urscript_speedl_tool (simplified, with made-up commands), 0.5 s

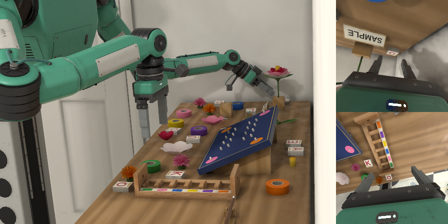R -62 380 1342, 0 100 0, -34 0 -94, 110. L 379 520 2236, 76 65 -7, 9 1 100, 56. Base. Camera 578, -2 25 97, 100 8 0

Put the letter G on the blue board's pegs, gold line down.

right: speedl(in_tool([0.000, 0.000, 0.000, 0.00, 0.00, 0.00]), a=5)
right: rq_move(0)
left: speedl(in_tool([0.002, 0.001, 0.098, 0.00, 0.00, 0.00]), a=5)
left: rq_move(126)
set_base([0.000, 0.000, 0.000])
